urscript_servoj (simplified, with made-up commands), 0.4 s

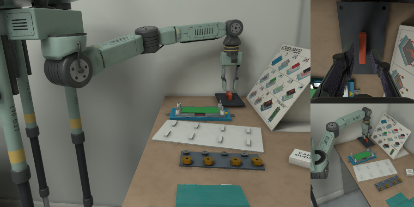R joints -74 101 95 50 78 94 100, 665 514 76, 0 0 -100, 97 26 0, 32. Torso joints 605. Base. Camera 762 -627 339, -36 89 -29, 93 36 -4
servoj([-1.2989, 1.7698, 1.6556, 0.8667, 1.3685, 1.6390, 1.7420])
rq_move(187)
set_torso([0.605])
set_base([0.000, 0.000, 0.0000])

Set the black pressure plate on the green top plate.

servoj([-1.3098, 1.7518, 1.6628, 0.8934, 1.3772, 1.6154, 1.7302])
set_base([0.000, 0.000, 0.0002])
